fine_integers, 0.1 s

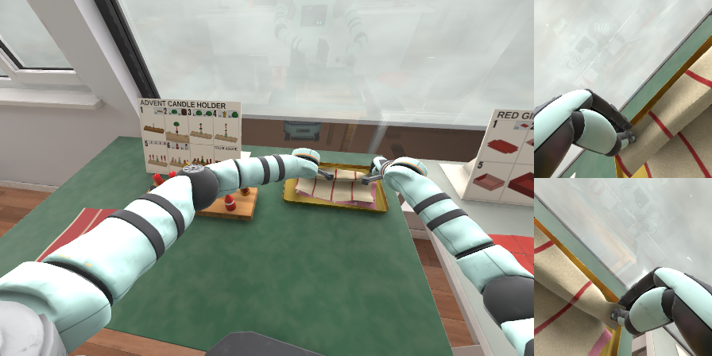R 715 -188 78, 28 1 -96, 96 5 28, 0, tips 13 37 102, 14 48 105, 3 47 104. L 705 35 77, 27 1 -96, -96 -5 -27, 0, tips 12 -36 103, 16 -48 105, 4 -46 104. Base. Head 15 38. Camera 156 22 587, 66 21 -72, 26 -97 -4
71528,-18772,7768,20228,21248,2998,0,1265,3681,10223,1381,4795,10457,313,4715,10434,70499,3491,7703,-21235,20207,-2800,0,1245,-3620,10267,1583,-4761,10513,416,-4621,10370,0,0,0,2629,6619

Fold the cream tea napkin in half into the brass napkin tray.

70908,-18840,7535,20488,21534,2497,0,1539,5673,9212,1636,3223,9785,431,4178,10114,69823,3398,7479,-21488,20451,-2365,0,1571,-5694,9183,1626,-3141,9751,421,-4038,10074,1,-2,0,2650,6620
